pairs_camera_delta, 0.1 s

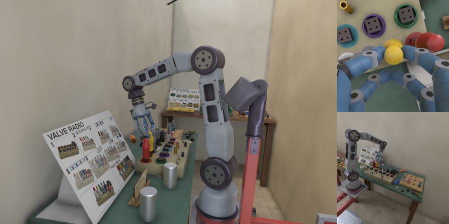R -102 108 1026, 26 97 3, -42 13 -90, 17, tips 19 -15 146, 18 18 146, -18 2 143, -18 -8 144. Base. Camera 426, 4 -98 -18

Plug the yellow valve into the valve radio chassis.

position x=-1 y=+5 z=+1 rotation rx=+0.3 ry=-0.1 rz=+0.4 grip=-15 thumb thumb_x=+0 thumb_y=+21 thumb_z=-10 index index_x=+0 index_y=-30 index_z=-14 middle middle_x=+0 middle_y=-18 middle_z=-11 ring ring_x=+0 ring_y=+22 ring_z=-13
